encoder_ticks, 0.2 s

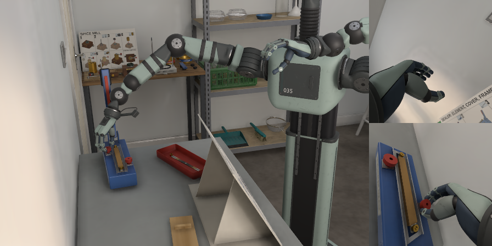R joints 129 57 -9 66 -6 -22 -50, 510 -602 85, 0 0 -100, 99 -11 0, 19, tips 12 23 104, 20 55 105, 5 54 105, -8 36 47. L joints 154 45 63 137 23 30 -32, 434 3 452, 59 -50 -64, -49 41 -77, 49, tips 12 -8 104, 17 -70 105, 4 -70 105, -11 -71 102. Torso joints 740. Base. Camera 1567 433 755, -78 -50 -37, -53 85 -4
3513,2695,1946,2798,1983,1799,1483,19,12,23,104,20,55,105,5,54,105,-8,36,47,3803,2561,2768,3609,2309,2390,1680,49,12,-8,104,17,-70,105,4,-70,105,-11,-71,102,740,0,0,2048

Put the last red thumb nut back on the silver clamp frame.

3521,2692,1944,2815,2001,1823,1501,4,13,37,100,19,47,103,5,49,104,-8,36,46,3803,2560,2768,3609,2309,2390,1679,49,13,-8,104,17,-70,105,4,-70,105,-11,-71,102,740,0,0,2048
